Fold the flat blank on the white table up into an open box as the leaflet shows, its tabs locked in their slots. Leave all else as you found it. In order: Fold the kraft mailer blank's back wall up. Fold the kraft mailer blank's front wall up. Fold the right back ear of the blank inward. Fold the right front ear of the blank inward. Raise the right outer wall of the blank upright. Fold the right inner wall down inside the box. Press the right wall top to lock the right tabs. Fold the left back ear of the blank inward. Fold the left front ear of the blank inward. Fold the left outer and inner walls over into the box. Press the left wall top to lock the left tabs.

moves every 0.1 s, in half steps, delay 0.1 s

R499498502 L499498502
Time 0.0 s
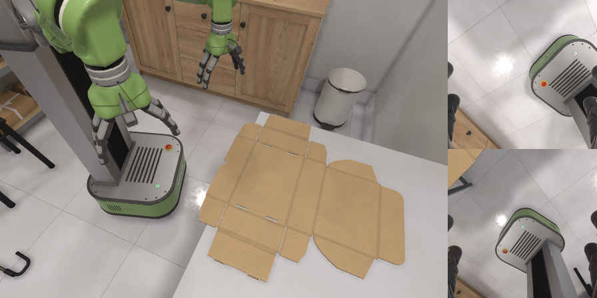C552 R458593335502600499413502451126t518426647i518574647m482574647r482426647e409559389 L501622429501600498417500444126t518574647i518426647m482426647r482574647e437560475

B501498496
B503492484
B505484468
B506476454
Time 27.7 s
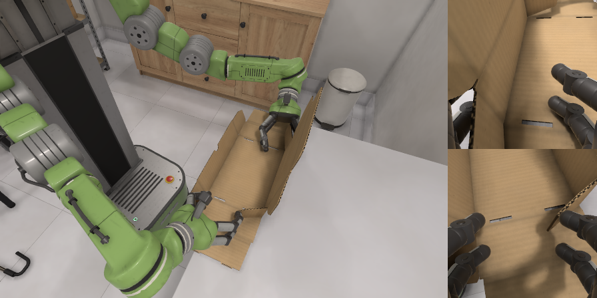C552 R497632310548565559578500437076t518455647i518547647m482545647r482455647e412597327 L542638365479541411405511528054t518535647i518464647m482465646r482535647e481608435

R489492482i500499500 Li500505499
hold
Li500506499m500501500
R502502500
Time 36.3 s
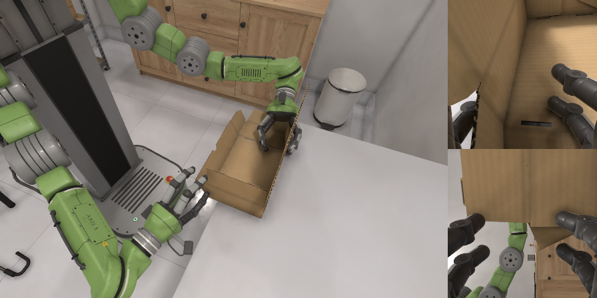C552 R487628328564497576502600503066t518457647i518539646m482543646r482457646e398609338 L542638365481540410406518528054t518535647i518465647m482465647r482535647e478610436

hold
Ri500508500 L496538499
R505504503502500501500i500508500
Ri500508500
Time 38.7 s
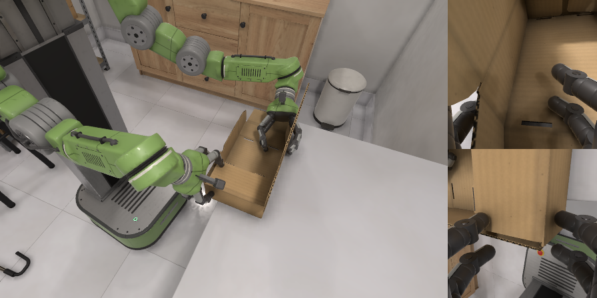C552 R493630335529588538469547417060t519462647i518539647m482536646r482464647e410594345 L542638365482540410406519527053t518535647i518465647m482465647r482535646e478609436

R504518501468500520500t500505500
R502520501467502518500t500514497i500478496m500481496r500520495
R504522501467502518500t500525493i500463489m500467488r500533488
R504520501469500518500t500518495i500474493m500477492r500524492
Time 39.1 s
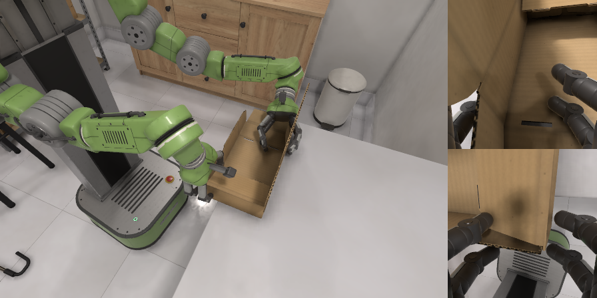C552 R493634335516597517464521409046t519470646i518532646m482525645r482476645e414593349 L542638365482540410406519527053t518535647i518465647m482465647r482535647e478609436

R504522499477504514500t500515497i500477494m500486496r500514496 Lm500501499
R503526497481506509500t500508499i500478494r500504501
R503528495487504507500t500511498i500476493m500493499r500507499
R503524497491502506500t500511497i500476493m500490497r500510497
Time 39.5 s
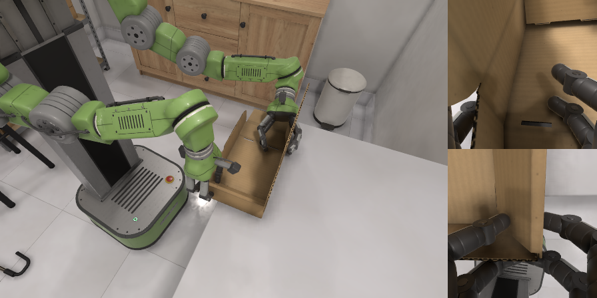C552 R492638333507600498460501408017t519485643i518519643m482507640r482494640e416594351 L542638365482540410406519528054t518535647i518465647m482466646r482535647e478609436

R504522499491500504500t500511498i500477493m500487496r500512496 Lm500499500
R501524498491500506500t500512497i500476492m500487495r500513495
R501526498t500514495i500475490m500486493r500514493 Lr500510502
R501526496t500515494i500474489m500485492r500515492 Lm500499501
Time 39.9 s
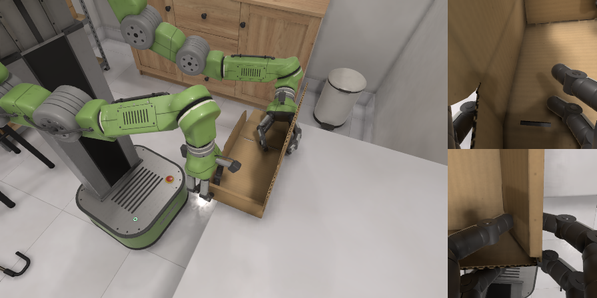C552 R492638333506599491459494409016t518486643i518518644m482506642r482495641e416594353 L542638366482540410406519527054t518535647i518465647m482465646r482534647e478609436

R501526494t500515494i500473488m500484491r500516491 Lr500511502
Rt500516493i500472487m500483490r500517490
R500526492t500517493i500471487m500481490r500518490
Ri500470486m500481489r500519489 Lm500501500
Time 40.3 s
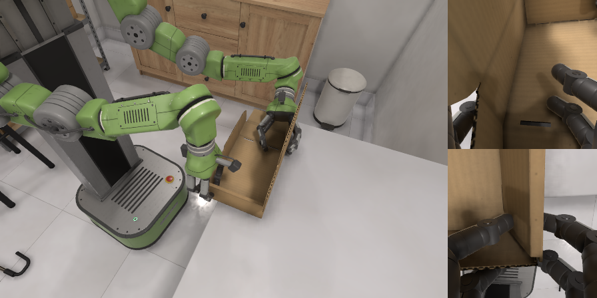C552 R492638333506599491460494409016t518486643i518518644m482506641r482495641e416595353 L542638366482540410406519527054t518535647i518465647m482464647r482534647e478609436

R500526492t500518492i500469485m500480488r500520488 Lr500512502
R500526492t500519492i500468485m500479487r500521487 Li500505499
R500526490t500519491i500467484m500478486r500522486
Rt500520491i500467483m500477486r500523486 Lr500512501
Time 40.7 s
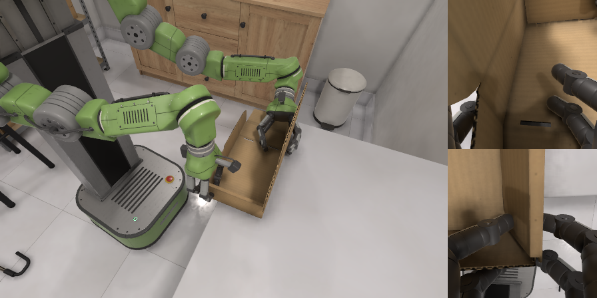C552 R492638332506599491460495409015t518486643i518517644m482506641r482496641e416595352 L542638366482540410406519527054t518535647i518465647m482465647r482534647e478609436

Rt500521490i500466482m500476485r500524485 Lr500513501
Rt500522489i500465481m500475484r500525484
Rt500523489i500464480m500474483r500525483
Rt500524488i500463479m500473482r500526482
Ri500463478m500472481r500527481
R498518490t500525487i500462477r500528480
R498510490t500526486i500461476m500471479r500529479 Lr500513502
R500502490 Lm500501499
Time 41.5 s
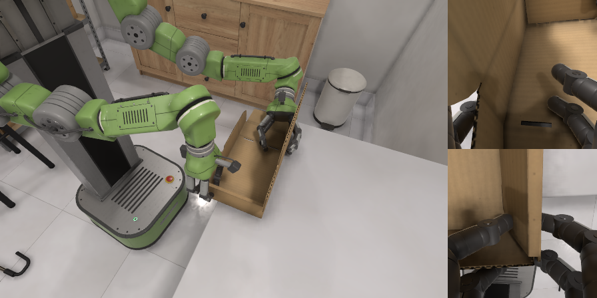C552 R492638332506600492460495408014t518486643i518516643m482505641r482496641e416594352 L542637365482539410406519527053t518535647i518466646m482465647r482535646e478609436

R500496492501500504500t500528485i500460475m500469478r500530478
R500496492 Li500503499
hold
hold
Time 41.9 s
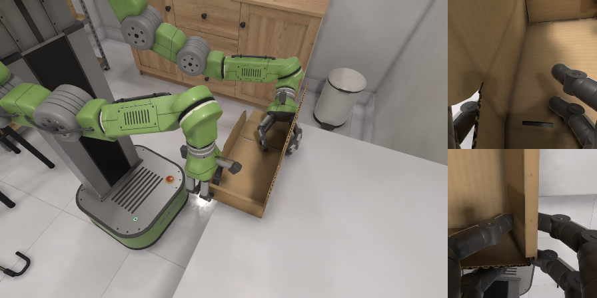C552 R491638331504600492460494408002t518492641i518510643m482505641r482496641e417593352 L542637365482540410406519527053t518535647i518466646m482466646r482536646e478609436

Rt500524486i500462473m500466475r500534475 Li500502500
L492538500
Lm500499501r500511502
hold
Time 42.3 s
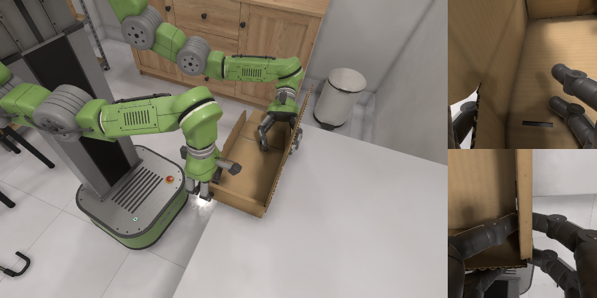C552 R492638331504600492460494408002t518492642i518510644m482505641r482496641e417593352 L542637365482540410406519527054t518535647i518465646m482466646r482536646e478609436

hold
R504496499
R504494499 Lr500510502
hold
hold
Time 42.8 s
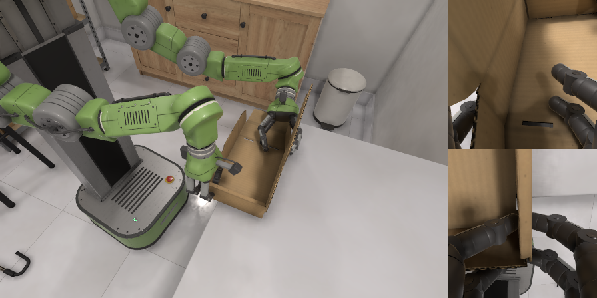C552 R492637331504600492460494408002t518492642i518511644m482505641r482496641e417593352 L542637365482540410406519527054t518535647i518465646m482465647r482536646e478609436

hold
Rt500513493i500478488m500481489r500519489
Rt500499500i500499500m500499500r500501500 Lm500501500r500510502
Ri500501500m500501500r500499500 Li500504500
Rt500499500i500501500m500501500r500499500
Rt500499499i500501499m500501499r500499499 Lr500509503
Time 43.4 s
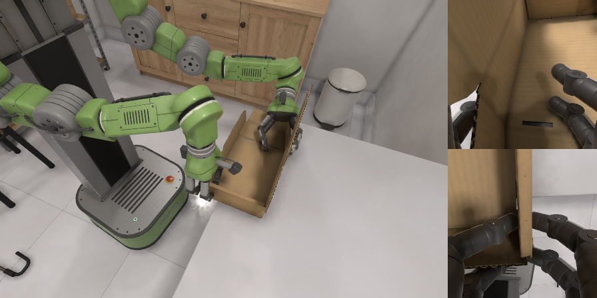C552 R492637331504600492460495408007t518490643i518513645m482508642r482494642e417593352 L542638365482540410406519527054t518535647i518465647m482465647r482536646e478609436

Rt500498499i500501499m500501499r500498499
Rt500498500i500501499m500501500 Lm500500499
Rm500501500r500499500
R502490500501500496500t500500501 Lr500510502
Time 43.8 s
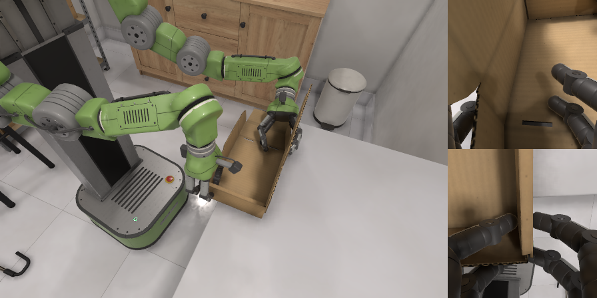C552 R492637331504600492460494408011t518488643i518515644m482509642r482492641e417593352 L542637365482540410406519527054t518535647i518465647m482465646r482535647e478609436

R503464497502500489500t500501500e488498501
R503446497501500487500e487494499
R503442497501500485500t500499500i500501500m500503501r500496501 Li500504499
R513456495498500482500t500495502i500503502m500507503r500492503 Lr500510501
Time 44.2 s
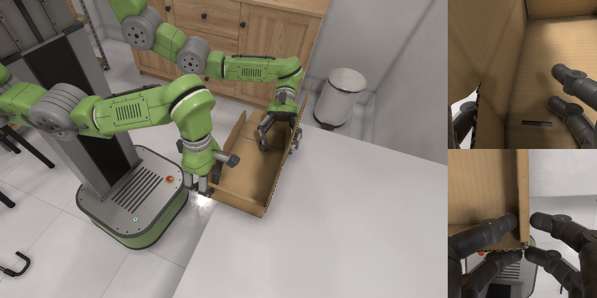C552 R492628331512599493460498408011t518488643i518515644m482509642r482492642e414591352 L542637365482540410406519527054t518535647i518465647m482465646r482535647e478609436

R528482487492500475500t500493503i500504502m500509504r500490504 Lm500500501
R541500482488500468500t500494503i500504502m500508503r500491503
R544504479486500466500t500496502i500503501m500505502r500494502
R546512479481498465500m500503501 Lr500509502
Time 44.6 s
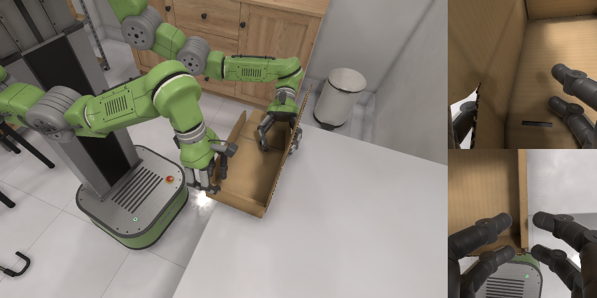C552 R499624328532594487460501408021t518482646i518519646m482518646r482482645e411598352 L542638365482540410406519527054t518535647i518465646m482465647r482535646e478609436

R550530478477498464500t500498500r500498501
R554544477475498463500t500499500
R554548477474498461500
R554546477472498461500 Li500505500
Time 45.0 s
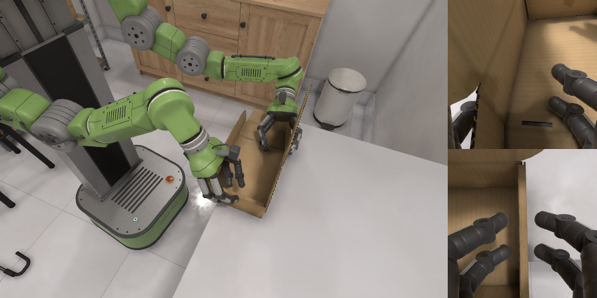C552 R511630322557577472460496408024t518480646i518520646m482520646r482480646e406610355 L542638365482540410406519527054t518535647i518465646m482465647r482535646e478610436

R554546477472498461500
R541542482476496467500
R519536491479496474500
R503532497485498481500
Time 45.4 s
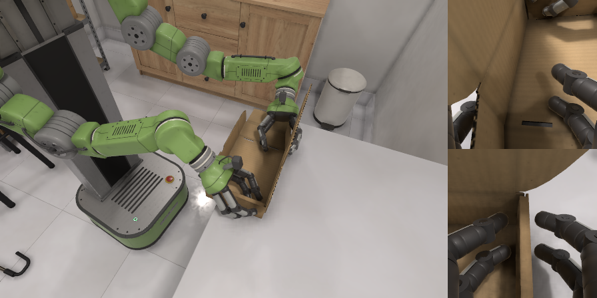C552 R520637318572558462461489409024t518480646i518520646m482520646r482480646e400618356 L542638365482540410406519527054t518535647i518465647m482465647r482536646e478610436

R497534497488498482500 Lm500500499
R495542497491498488500 Li500505499
R495546495
R497540495497500495500t500497500i500503500m500503500r500497500
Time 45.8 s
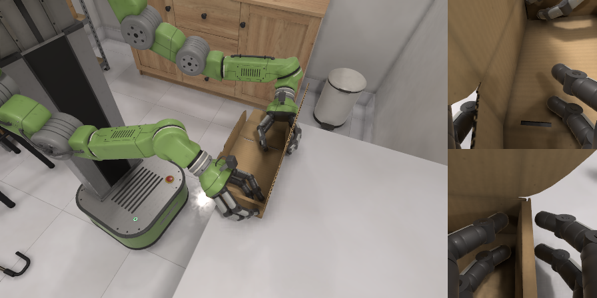C552 R520636319576551460461487409024t518480646i518520646m482520646r482480646e399619357 L542638366482539410406519527054t518535647i518465647m482465646r482534647e478610436

R497530495501500496500
R499518494505502497500
R501508496507502496500 Li500504499m500499501r500510502
R503496497508500498500
